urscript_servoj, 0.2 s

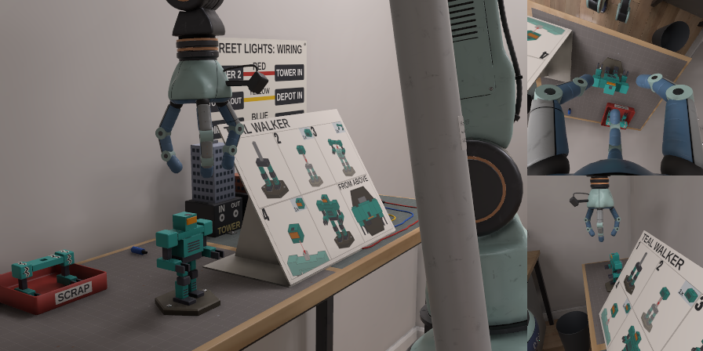R joints -19 -8 113 -3 67 -58, 319 107 226, -3 0 -100, 21 98 0, 69, tips 0 -43 147, 37 21 146, -37 21 146. Torso joints 224. Base. Camera -304 788 370, 59 -79 -17, -80 -60 -1
servoj([-0.3284, -0.1319, 1.9796, -0.0461, 1.1617, -1.0146])
rq_move(130)
set_thumb([0.000, -0.043, 0.147])
set_index([0.037, 0.021, 0.146])
set_middle([-0.037, 0.021, 0.146])
set_torso([0.224])
set_base([0.000, 0.000, 0.0000])

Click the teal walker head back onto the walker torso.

servoj([-0.3308, -0.1419, 1.9809, -0.0443, 1.1771, -1.0129])
set_middle([-0.037, 0.022, 0.146])
